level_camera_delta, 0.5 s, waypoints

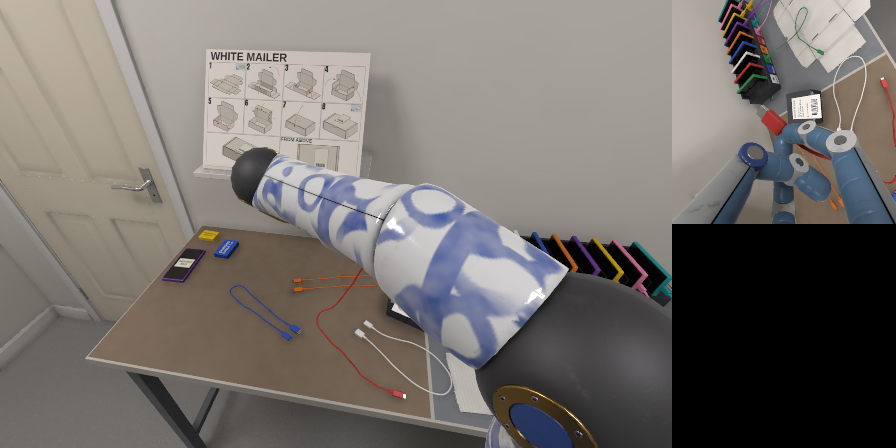R 83 344 396, 69 67 27, -66 73 -15, 13, tips 0 28 102, 5 4 143, -7 3 144. Base. Camera 721, 0 60 80, 100 0 0

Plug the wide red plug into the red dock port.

R477374520506474486496t500500499i489498494m507500497 B500500500
